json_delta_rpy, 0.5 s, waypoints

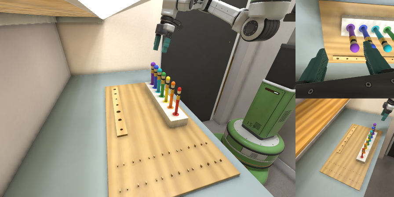R 751 -187 1157, 24 7 -97, -26 97 0, 70. Camera 1030 531 1293, -24 -83 -51, -96 28 1

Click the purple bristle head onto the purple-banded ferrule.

{"done": true}
